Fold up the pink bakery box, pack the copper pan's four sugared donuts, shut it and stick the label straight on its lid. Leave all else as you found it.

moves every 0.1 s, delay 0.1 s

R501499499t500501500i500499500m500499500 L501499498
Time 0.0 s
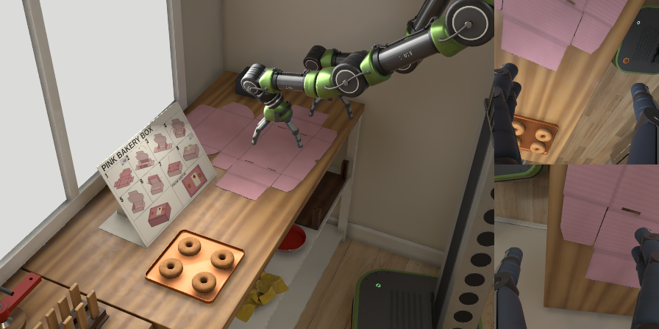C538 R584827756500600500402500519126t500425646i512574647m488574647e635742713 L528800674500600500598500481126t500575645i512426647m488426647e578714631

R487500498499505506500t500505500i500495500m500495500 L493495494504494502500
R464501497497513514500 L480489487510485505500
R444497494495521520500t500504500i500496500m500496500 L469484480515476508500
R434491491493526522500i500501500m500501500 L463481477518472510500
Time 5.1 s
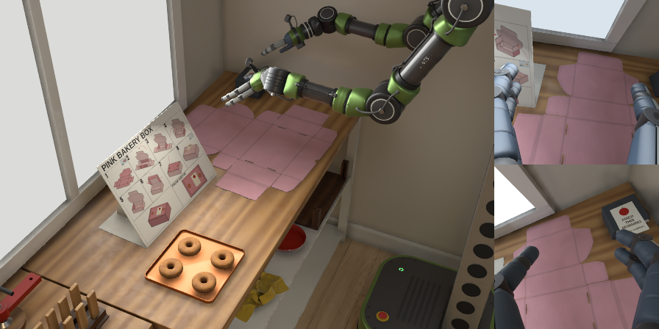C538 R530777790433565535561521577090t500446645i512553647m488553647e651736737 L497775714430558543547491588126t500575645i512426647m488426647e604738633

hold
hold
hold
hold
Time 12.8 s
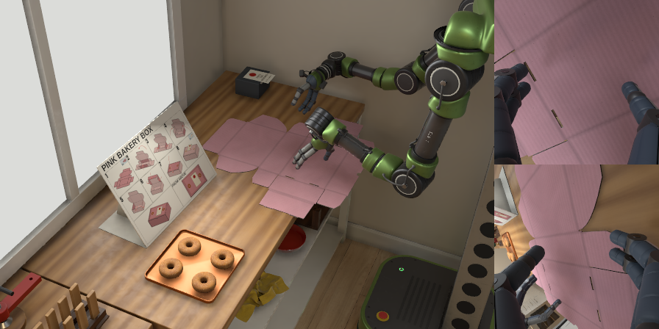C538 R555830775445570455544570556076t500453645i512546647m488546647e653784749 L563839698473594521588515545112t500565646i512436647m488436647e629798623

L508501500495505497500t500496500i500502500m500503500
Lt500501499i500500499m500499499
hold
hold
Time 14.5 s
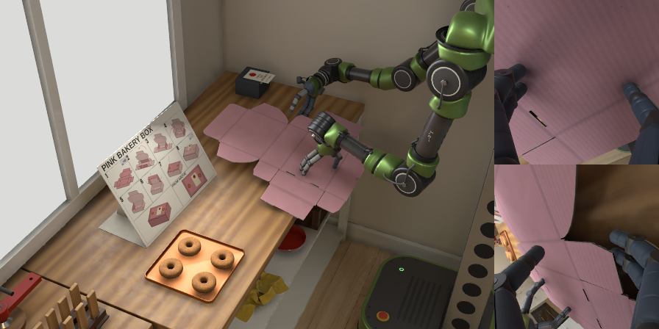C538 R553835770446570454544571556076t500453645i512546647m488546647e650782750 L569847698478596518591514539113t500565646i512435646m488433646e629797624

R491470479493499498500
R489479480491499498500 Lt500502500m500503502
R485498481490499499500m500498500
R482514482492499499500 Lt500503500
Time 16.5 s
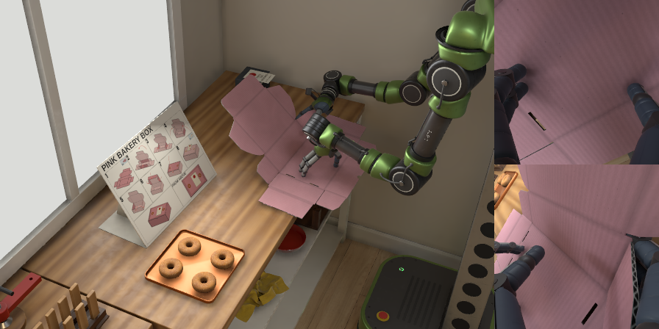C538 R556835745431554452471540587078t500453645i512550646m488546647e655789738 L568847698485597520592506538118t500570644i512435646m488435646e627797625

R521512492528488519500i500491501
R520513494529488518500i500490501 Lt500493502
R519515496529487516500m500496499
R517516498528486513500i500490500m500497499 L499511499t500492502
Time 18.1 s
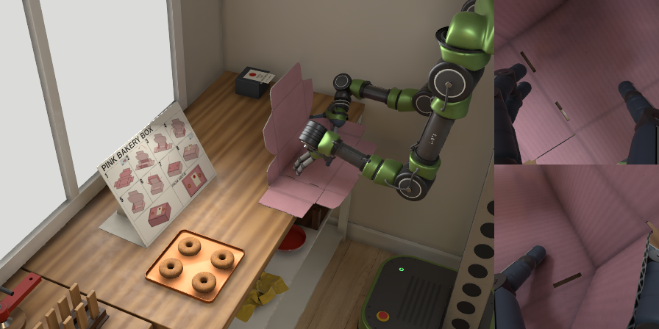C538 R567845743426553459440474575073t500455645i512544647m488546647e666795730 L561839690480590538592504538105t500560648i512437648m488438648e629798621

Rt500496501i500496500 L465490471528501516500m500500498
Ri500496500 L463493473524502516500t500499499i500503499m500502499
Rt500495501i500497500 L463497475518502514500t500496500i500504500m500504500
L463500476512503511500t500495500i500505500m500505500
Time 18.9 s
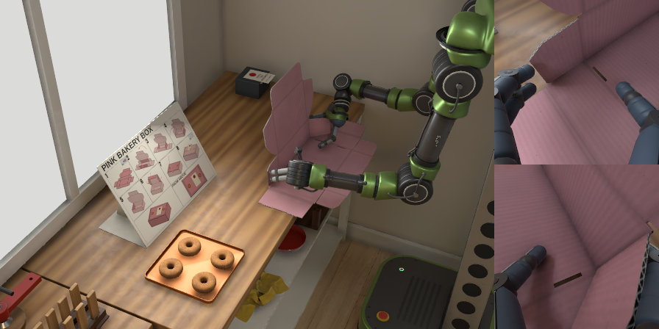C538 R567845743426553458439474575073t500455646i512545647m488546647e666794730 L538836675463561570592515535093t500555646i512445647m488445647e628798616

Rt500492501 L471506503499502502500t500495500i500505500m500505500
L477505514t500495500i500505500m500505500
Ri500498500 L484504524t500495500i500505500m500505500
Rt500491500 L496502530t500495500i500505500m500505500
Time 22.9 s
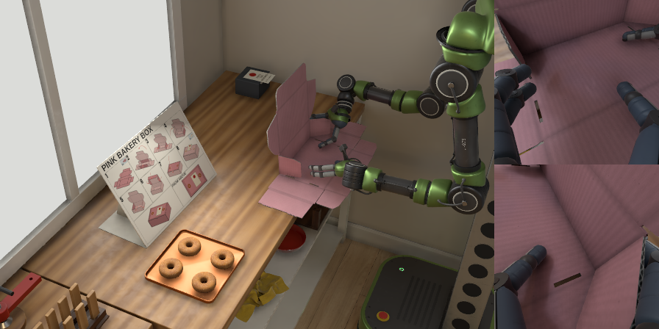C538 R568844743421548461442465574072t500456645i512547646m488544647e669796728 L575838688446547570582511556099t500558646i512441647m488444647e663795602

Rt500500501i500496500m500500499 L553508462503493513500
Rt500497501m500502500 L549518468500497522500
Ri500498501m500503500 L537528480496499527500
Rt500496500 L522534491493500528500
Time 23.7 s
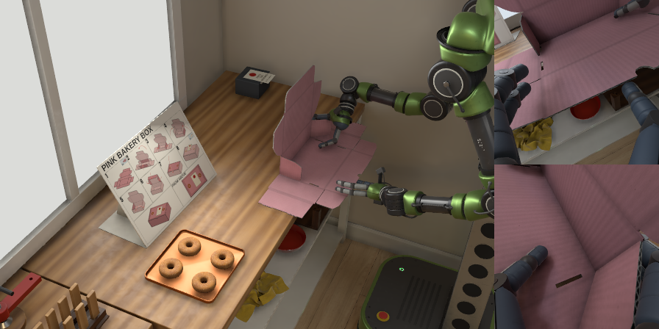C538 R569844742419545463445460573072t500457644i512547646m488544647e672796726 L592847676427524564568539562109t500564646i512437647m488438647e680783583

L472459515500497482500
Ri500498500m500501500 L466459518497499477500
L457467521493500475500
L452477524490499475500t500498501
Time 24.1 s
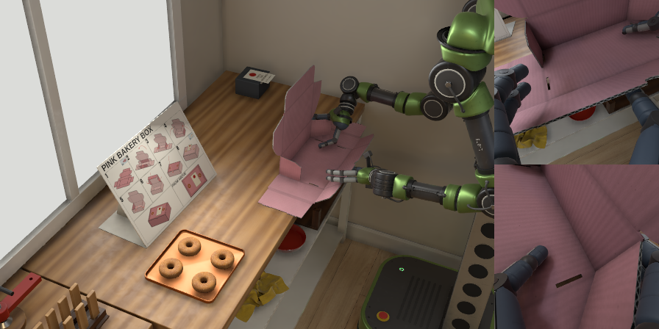C538 R569844742419545463445460573072t500457645i512548646m488545647e672796726 L584836681432538563573527563111t500566645i512437647m488438647e679786588

Rm500501500 L450489525485500478500t500497501
L453498524483501481500
L460504519484501486500t500496501
L471506509488501490500
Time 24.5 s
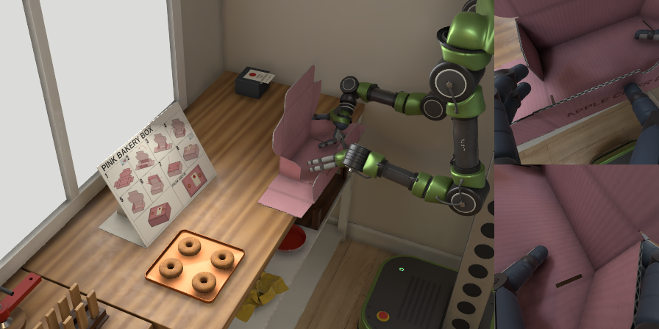C538 R568844742419545463445460573073t500457645i512548646m488546647e672796726 L570833688445562556580518558112t500566645i512437647m488438647e662795601

L484503485497499493500t500495501
L495500460505500495500t500494501
L502500444505508498500t500494501
L505502440501517501500t500494501
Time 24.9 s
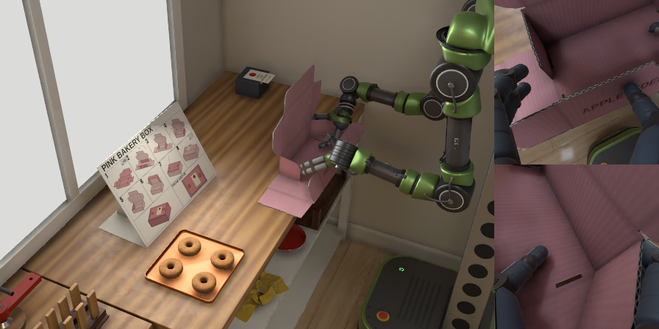C538 R568844742419545463445460573073t500457645i512548646m488546647e672796726 L565833683451568555582513556110t500565645i512437647m488438647e655797607

L503510440495523507500
L498518440490524511500
L486516441488519514500
L474508447489512513500i500502500m500502500
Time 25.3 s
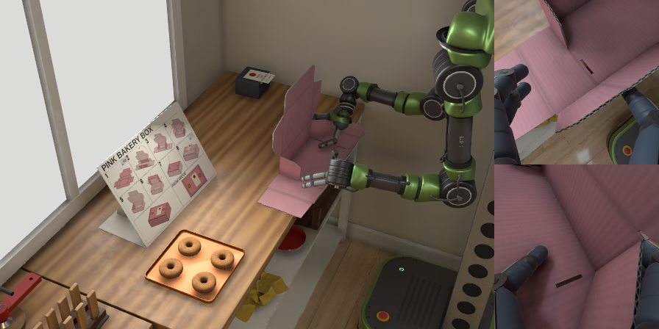C538 R568844742419545463445460573073t500457645i512548646m488546647e672796726 L566836663459567562591523535106t500560646i512437647m488438647e658797612

L466495469493505509500t500497500
L465485493497500504500t500499500i500503500
L470480515501497502500t500498500m500502500
L478480527503494501500t500491501i500507501m500507501
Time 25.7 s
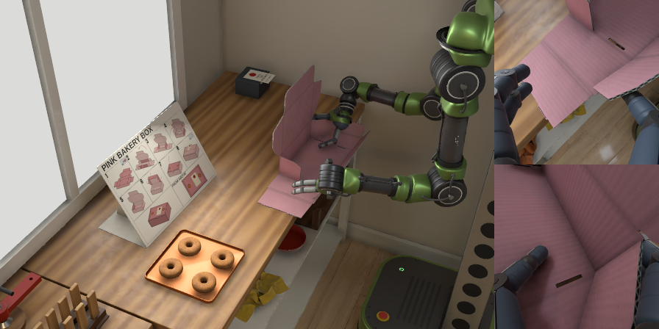C538 R568844742419545463445460573073t500457645i512548646m488546647e672796726 L556835654457567560590534527103t500559646i512440647m488439647e651798614

L489482535504493502500t500480501i500514502m500515502
L500487539504493501500t500477500i500517501m500517501
L511492540505493502500t500474497i500520499m500520499
L519498538505493502500t500509498i500498498m500498498
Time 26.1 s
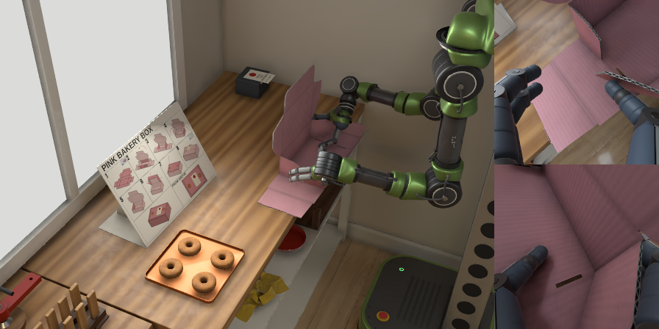C538 R568844742419545463445460573073t500457645i512548646m488546647e672796726 L552829665451564559587534535068t500540646i512454648m488454648e648798613

L522501532504494502500t500519499
L517502522t500513500i500500499m500500499
L496499501499504502500t500512499i500497500m500497500
L476496479495511502500t500511499i500495500m500495500
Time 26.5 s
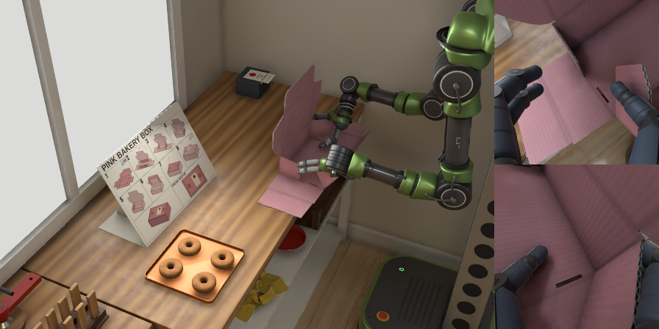C538 R568844742419545463445460573073t500457645i512548646m488546647e672796726 L559829674447561559584535541077t500549645i512455646m488455647e655797610

L470500459492514500500t500521498i500485500m500485500
L478508449492512498500t500510499i500495500m500495500
L494518445496506497500t500507500i500491500m500491500
L505525446501500498500t500499501i500494500m500493500
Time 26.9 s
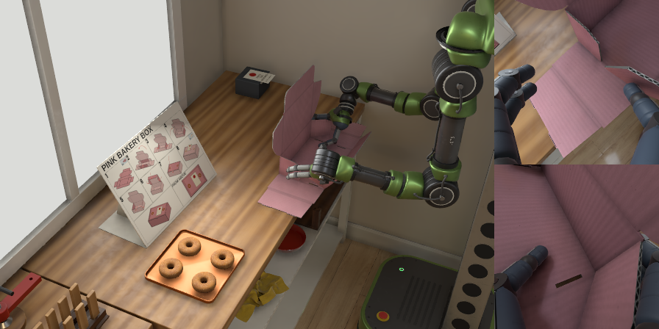C538 R568844742419545463445460573073t500457645i512548646m488546647e672796726 L551829662454565561589537527103t500565644i512445647m488445647e646798614

L510528450510495501500t500498502
L509528455517491504500t500497501i500499500m500499500
L507529459521488507500t500494501i500504500m500504500
L504530462522486510500t500497500i500502500m500502500
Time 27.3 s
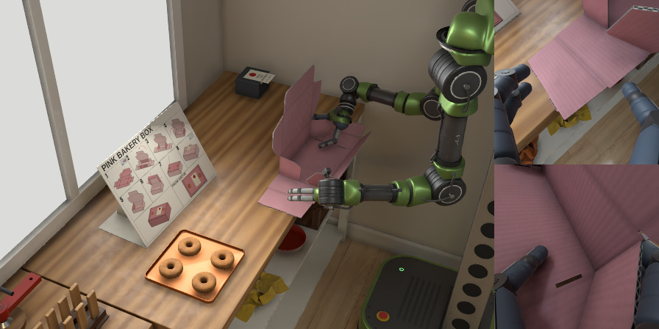C538 R568844742419545463445460573073t500457645i512548646m488546647e672796726 L553838645450557566587535535107t500563646i512440647m488439647e650798616

L502532465521485512500t500495500i500503500m500503500
L499532468520485514500t500494501i500505501m500504501
L491528476517487513500t500498500i500503500m500502500
L481520485514488512500t500496500i500504500m500503500
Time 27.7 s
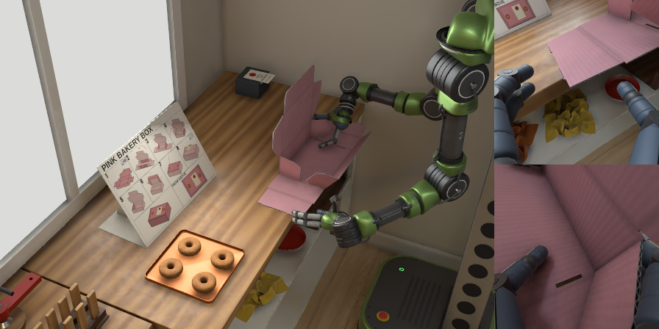C538 R568844742419545463445460573073t500457645i512548646m488546647e672796726 L554847634434532568575534557096t500557646i512444647m488443647e652798620

L470511497510491510500i500503499m500502499
L464503505508492506500t500497499m500503499
L471492508511495495500t500499500m500500499
L483482508516496483500t500493500i500505500m500505500
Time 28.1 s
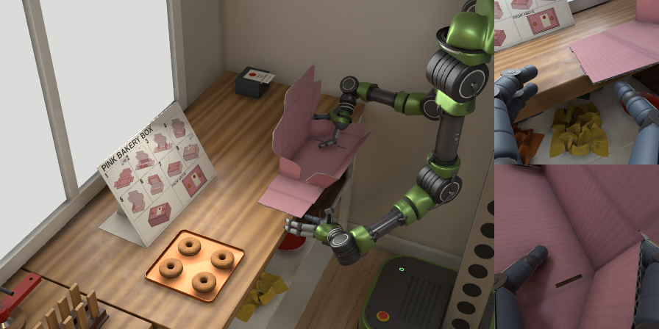C538 R568844742419545463445460573073t500457645i512548646m488546647e672796726 L544850632425516564565533568090t500554646i512448647m488446647e646798618

L493475507520498475500t500499500i500500501m500502500
L498473507522499471500i500499500m500501500
L501473509522499470500t500503500i500498500
L504475513522499469500
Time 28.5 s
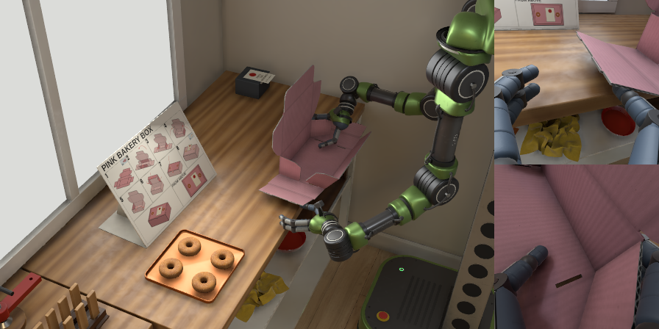C538 R568844742419545463445460573073t500457645i512548646m488546647e672796726 L542843634428522566567500574087t500552646i512448647m488448647e644799616

L509478520521499468500
L513481526520499467500
L517484531517499466500
L519486533515499465500
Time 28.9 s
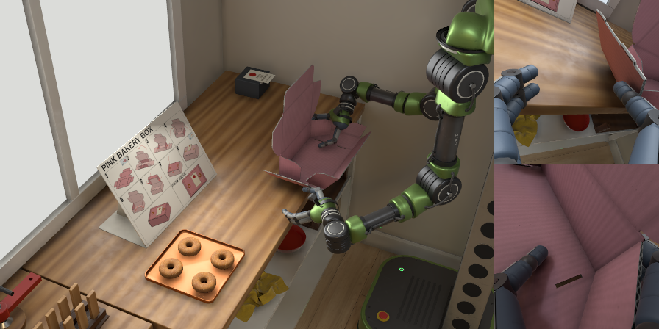C538 R568844742419545463444460573073t500457645i512548646m488546647e672796726 L545836641437532571559460570088t500553646i512448647m488448646e646798617

L521488533511500464500
L520490531507502463500
L519492527502504463500t500501499
L517493524499506463500
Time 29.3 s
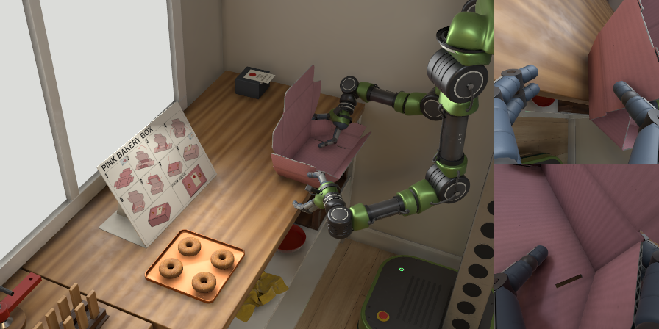C538 R568844742419545463445460573073t500457645i512548646m488546647e672796726 L552832651453546575536433564088t500553646i512448647m488448646e652798618

L517494522497507463500
L515495521496507465500
L511497515496505475500
L506498509t500501500
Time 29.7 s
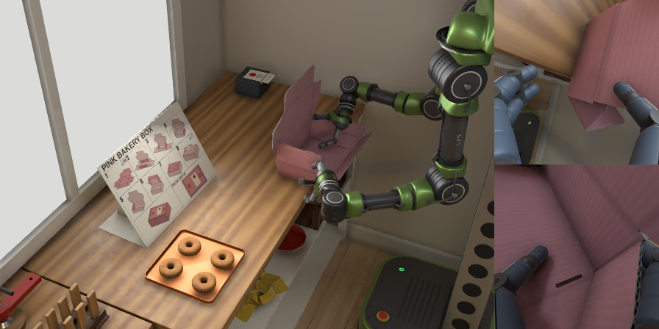C538 R568844742419545463445460573073t500457645i512548646m488546647e672796726 L558830658481563576512425565088t500553645i512448647m488448646e651798616

L502500504499501494500
hold
Lt500501501
hold
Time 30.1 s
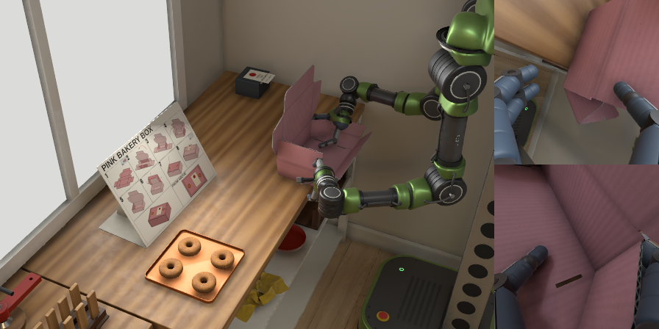C538 R568844742419545463445460573073t500457645i512548646m488546647e672796726 L559830659487565575507425566088t500553645i512448647m488448646e650798616

L501501502501500494500
L505502505504501483500
L508503507507501473500
L510503508509502466500
L510503509510502464500
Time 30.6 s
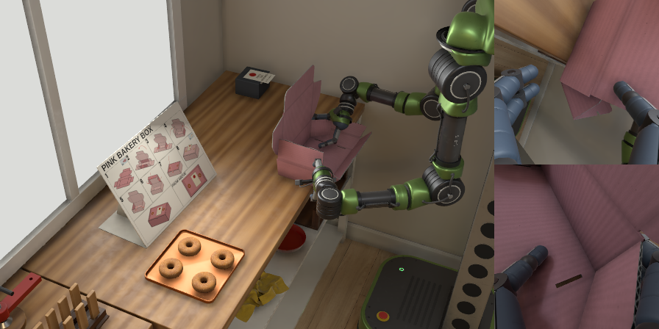C538 R568844742419545463445460573073t500457645i512548646m488546647e672796726 L561830660497563577496423563088t500553646i512448647m488448646e648798616

L511503510511501464500
L512503511514500465500
L514504512517498467500t500501499
L515504514521495470500
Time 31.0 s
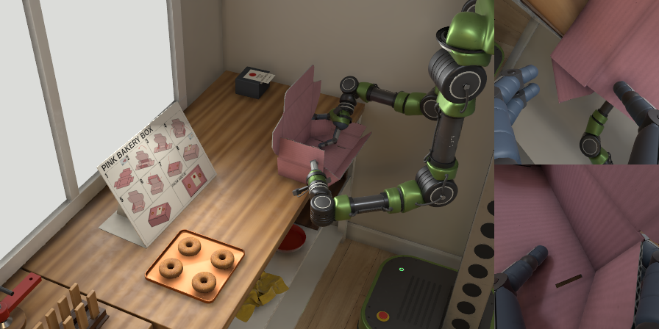C538 R568844742419545463445460573073t500457645i512548646m488546647e672796726 L566831663521549584465423553088t500553646i512448647m488448646e643799615

L516505515525491474500
L513503520522489477500
L506500527514490478500
L497495532500495481500
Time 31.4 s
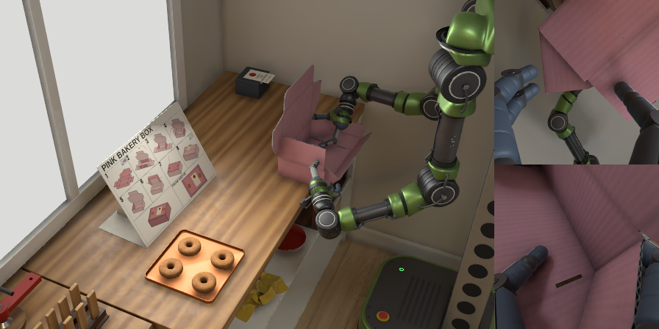C538 R568844742419545463444460573073t500457645i512548646m488546647e672796726 L571831668525518595438428530089t500554645i512448647m488448646e646798615

L489493534485502486500t500499500
L487492532473508493500t500499501
L488494528467511500500i500503500
L492498524464511505500t500499501
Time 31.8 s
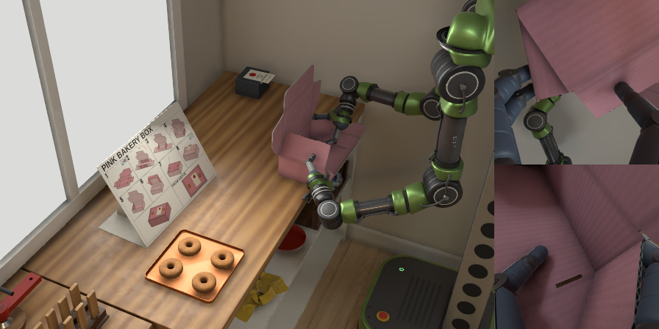C538 R568844742419545463445460573073t500457645i512549646m488546647e672796726 L569829677528521594426443535091t500554645i512445646m488448646e647798614

L494502521463511508500i500505500
R499512501 L495507516463509511500i500506500
L496513512463506513500t500498500i500507501
L495520508465501515500
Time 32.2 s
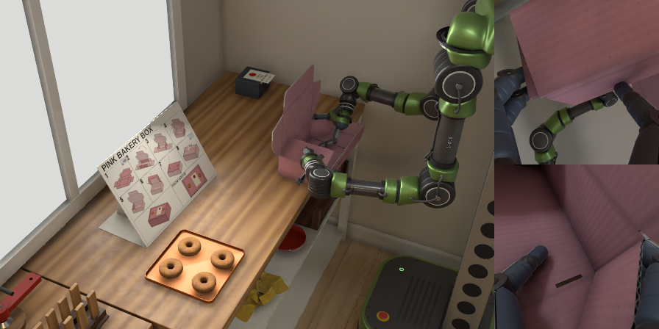C538 R568844742419545463445460573073t500457645i512549646m488546647e672796726 L568830684536557574435458564090t500554646i512445646m488448646e643799614

L493526504467495517500i500506501
L493525498471496521500i500507501
L495517493474504524500
L495508490478514525500i500508501
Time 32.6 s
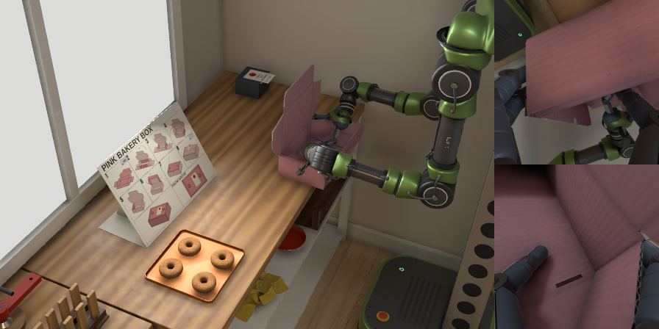C538 R568844742419545463445460573073t500457645i512549646m488546647e672796726 L567838685522585548440473575089t500553645i512446646m488448646e644798613

L493503490481522525500
L490501492484527523500t500496500i500504500m500503500
L488501495487530521500t500492500i500503500m500505500
L486501498491530518500t500492501
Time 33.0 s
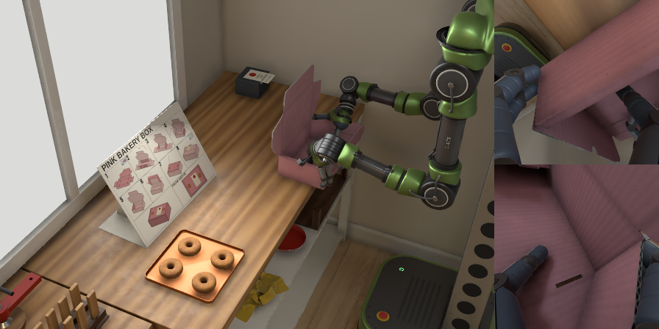C538 R568844742419545463445460573073t500457645i512549646m488546647e672796726 L565840682504596526464477590087t500554645i512452647m488448646e645798612

L485502501494528517500t500491500i500502500m500506500
L486503503496524515500t500492500i500503500m500505500
L487502504498519513500t500493500i500504500m500505500
L488502505500516512500t500493500i500505500m500505500
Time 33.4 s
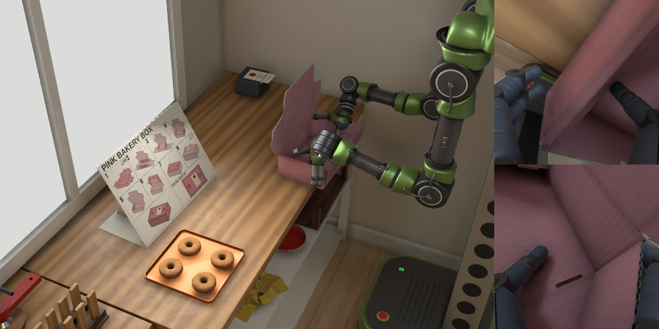C538 R568844742419545463445460573073t500457645i512549646m488546647e672796726 L560840681491598519499481598076t500547645i512453647m488454646e641799614

L488503506502514511500t500493500i500505500m500505500
L487503507502513511500t500493500i500505500m500505500
L487503508501512511500t500493500i500505500m500505500
L487503509500512511500t500494500i500505500m500505500
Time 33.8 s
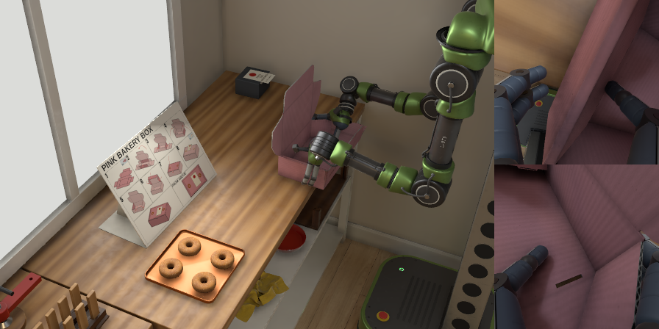C538 R568844742419545463445460573073t500457645i512549646m488546647e672796726 L557841683481596522518481596065t500541645i512458647m488460646e640799614

L487503509499511511500t500494500i500505500m500505500
L487503510497511511500t500494500i500504500m500504500
L486503511495510511500t500493499i500504499m500504499
L485503512494509512500t500493499i500504499m500504499
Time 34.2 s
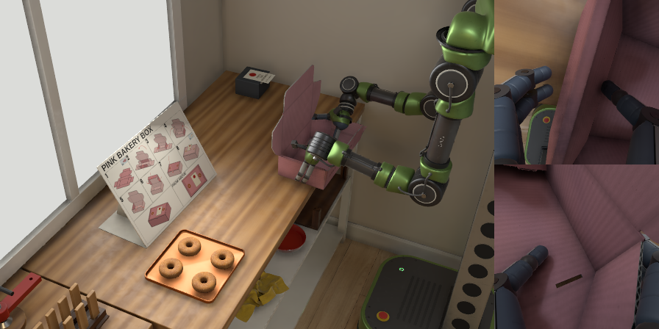C538 R568844742419545463445460573073t500457645i512549646m488546647e672796726 L553841686473593525533485593055t500537645i512464647m488465646e638799616

L485502512493509513500t500494499i500504499m500504499
L485503512492509513500t500495500i500504500m500504500
L485503512492509513500t500495500
L486505511491507512500t500495500i500503500m500503501
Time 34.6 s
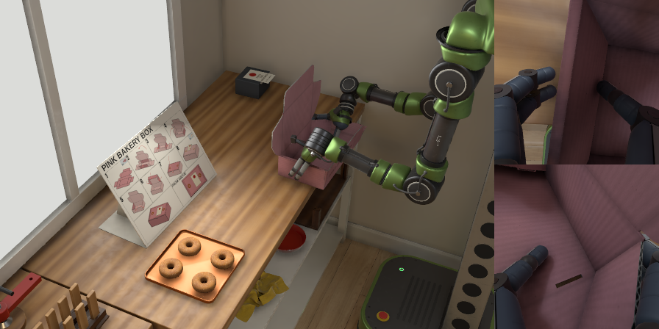C538 R568844742419545463445460573073t500457645i512549646m488546647e672796726 L548842690462590522544497590046t500532645i512468646m488470645e635798618

L488509508489504512500t500495499i500503500m500503500
L490511504489502510500t500495499i500503500m500503500
L493510500493501508500i500503500m500503500
L496507498499501504500t500496500i500503500m500503500
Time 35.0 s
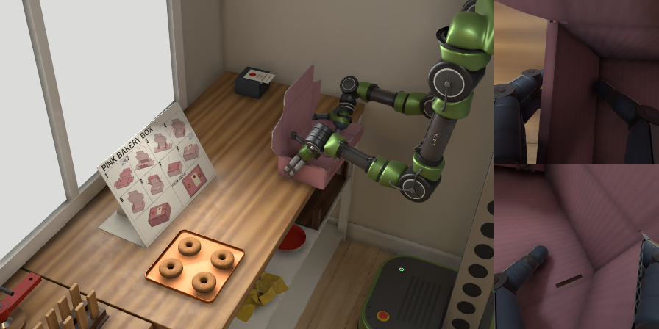C538 R568844742419545463445460573073t500457645i512549646m488546647e672796726 L544843692451586515549513586039t500528644i512471646m488473646e632798620

L497504496505500500500i500503500m500503500
L497502496510500497500t500496500
L496501495513500494500i500502500m500502500
L496500495515500493500t500495500i500502500m500502500
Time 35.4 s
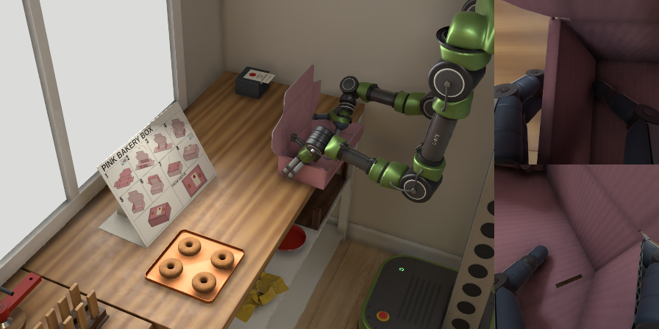C538 R568844742419545463445460573073t500457645i512549646m488546647e672796726 L543845692450585517549512586033t500526644i512475646m488476646e633798619

L495498495516500493500t500494499i500503500m500503500
L496498495516500494500t500493498i500504499m500504499
L497498495515499495500t500491498i500504499m500504499
L497499496513499497500t500491498i500504499m500504499
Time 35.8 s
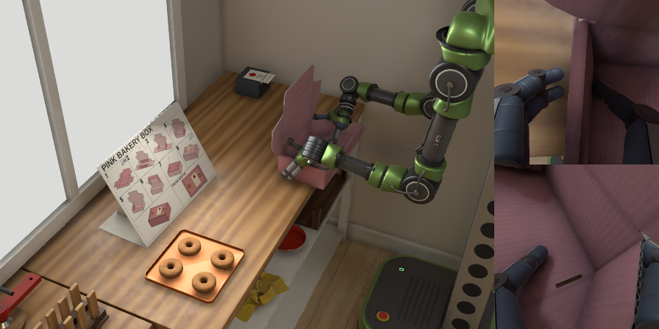C538 R568844742419545463445460573073t500457645i512549646m488546647e672796726 L542845691456584531550494586029t500525645i512478646m488479646e634798618

L498499497510499498500t500490497i500504499m500504499
L498499498t500490497i500504499m500504499
Lt500489497i500505499m500505499
L498499499502500500500t500489496m500504499
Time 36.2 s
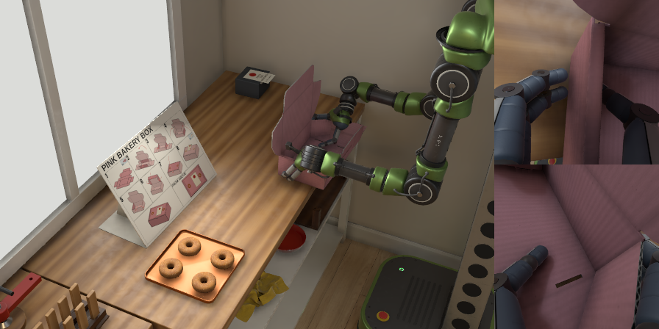C538 R568844742419545463445460573073t500457645i512549646m488546647e672796726 L542844690458581541549482585022t500521644i512482645m488483644e635798617

Lt500488496i500504499m500504499
Lt500488496i500504499m500505499
Lt500488496i500504499m500506499
Lt500487495i500504499m500507498
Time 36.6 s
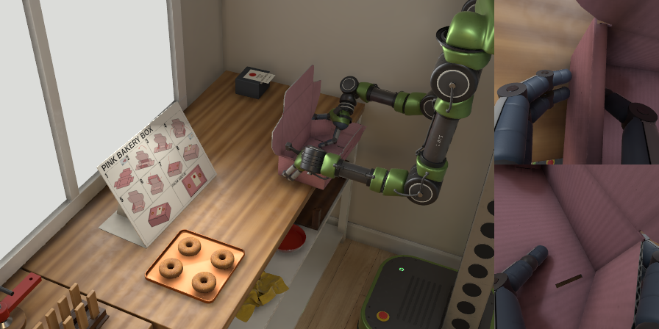C538 R568844742419545463445460573073t500457645i512549646m488546647e672796726 L542844690458581542549481585014t500518644i512487644m488486644e635798617

Lt500487495i500505499m500508498
L499499500499500501500t500486495i500505499
L502498502491500503500t500485495m500508498
L504498506482500505500t500490497i500502500m500505499
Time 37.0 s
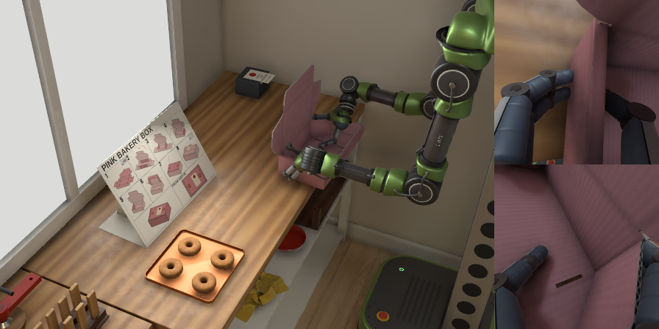C538 R568844742419545463445460573073t500457645i512549646m488546647e672796726 L542844690458581542549482585011t500517644i512489644m488487644e635798617

L505498508476500506500t500497499i500501499m500502499
L505499509474500507500t500501500i500502499m500501499
L503501508477500506500t500503500i500502499m500501499
L501502507482500505500t500501500i500505498m500503499
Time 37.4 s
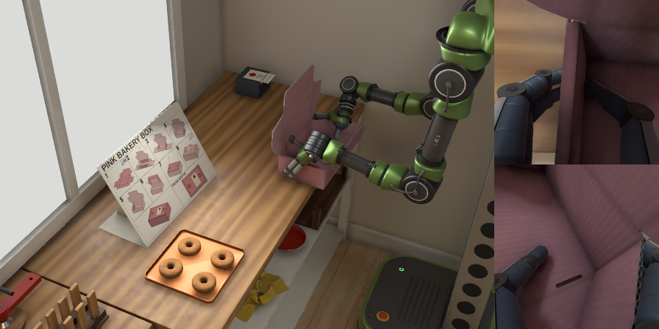C538 R568844742419545463444460573073t500457645i512549646m488546647e672796726 L543844691452585520549507587016t500516644i512483645m488484646e634798618

L500503504490500504500t500502500i500505498m500502499
L500504502498501504500t500500499i500508497m500504498
L499503500505501501500i500509497m500505498
L498502499510501497500t500499500i500502500m500502500
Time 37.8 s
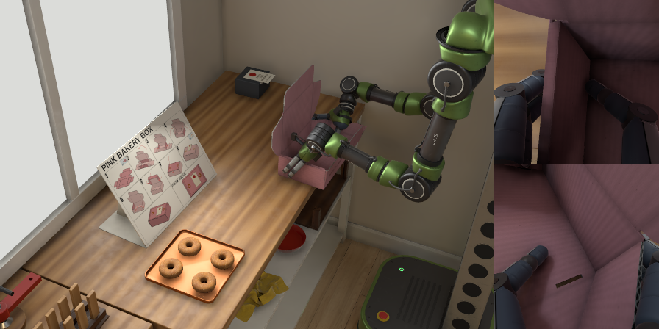C538 R568844742419545463444460573073t500457645i512549646m488546647e672796726 L543845691447584511549519585019t500519644i512482645m488483645e632798620

L498501498513500494500t500489497i500508498m500508498
L497500497515500492500t500479492i500515495m500516495
L497500496516500491500t500478489i500518493m500519492
L497499496516500491500t500482492i500518493m500520492
